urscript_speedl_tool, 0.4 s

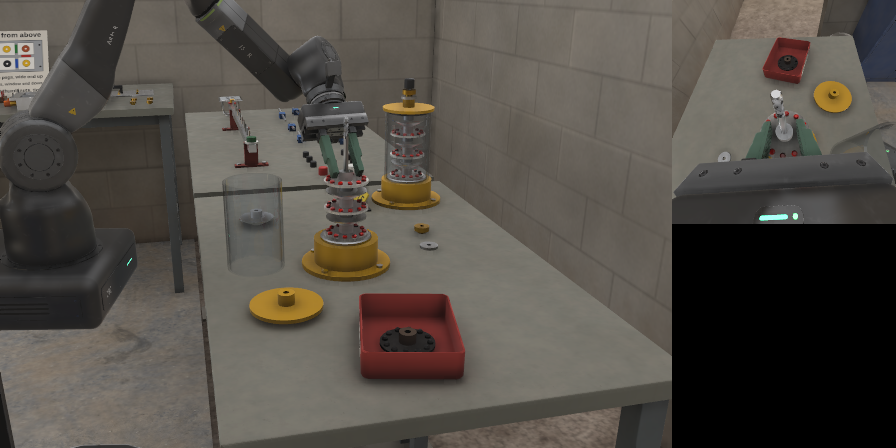R 16 302 1118, 24 71 -67, -94 0 -33, 34. Base. Camera 475, 0 34 94, 100 0 0

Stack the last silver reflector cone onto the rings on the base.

speedl(in_tool([-0.031, 0.002, -0.091, 0.00, 0.00, 0.00]), a=5)
rq_move(177)
set_base([0.000, 0.000, 0.000])
